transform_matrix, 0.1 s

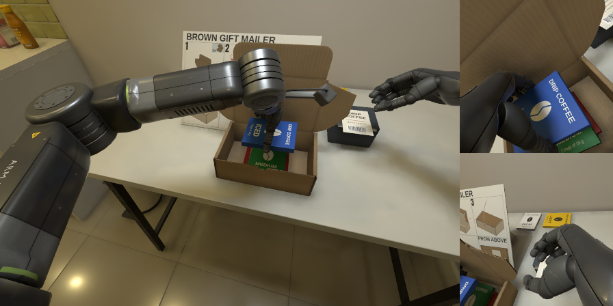R 663 -174 193, 0 77 -64, 100 0 0, 30, tips 15 24 124, 21 70 126, 4 69 126, -12 70 122, -28 72 109. L 587 55 122, 2 0 -100, -100 1 -2, 95, tips 15 9 124, 21 -101 125, 4 -101 125, -12 -101 122, -27 -96 107. Base. Head 16 36. Camera 167 23 476, 66 22 -72, 27 -96 -5
right matrix: 0.002 1.000 0.000 0.663 0.642 -0.001 0.766 -0.174 0.766 -0.002 -0.642 0.193; gripper: 0.030; thumb: 0.015 0.024 0.124; index: 0.021 0.070 0.126; middle: 0.004 0.069 0.126; ring: -0.012 0.070 0.122; little: -0.028 0.072 0.109
left matrix: -0.007 -1.000 0.020 0.587 -1.000 0.007 0.002 0.055 -0.002 -0.020 -1.000 0.122; gripper: 0.095; thumb: 0.015 0.009 0.124; index: 0.021 -0.101 0.125; middle: 0.004 -0.101 0.125; ring: -0.012 -0.101 0.122; little: -0.027 -0.096 0.107
base: 0.000 0.000 0.000
head: 0.280 0.628

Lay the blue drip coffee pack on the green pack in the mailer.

right matrix: 0.003 1.000 -0.001 0.663 0.643 -0.001 0.766 -0.174 0.766 -0.003 -0.643 0.193; index: 0.021 0.069 0.126
left matrix: -0.007 -1.000 0.020 0.586 -1.000 0.007 0.001 0.056 -0.001 -0.020 -1.000 0.117; gripper: 0.080; thumb: 0.014 -0.011 0.127; index: 0.020 -0.089 0.128; middle: 0.004 -0.097 0.126; ring: -0.012 -0.099 0.122
head: 0.279 0.630
